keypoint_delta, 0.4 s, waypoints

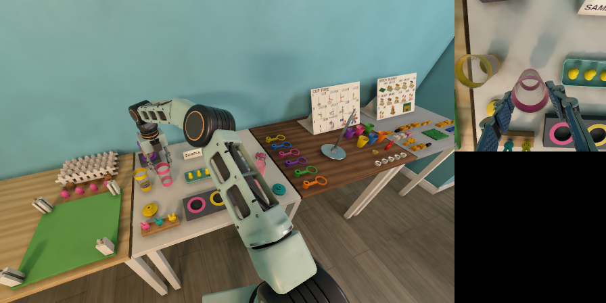R -297 594 566, 0 100 1, 79 -1 62, 57. Base. Camera 739, 0 66 75, 100 0 0

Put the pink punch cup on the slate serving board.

R629484402498500508501501488 B500500500
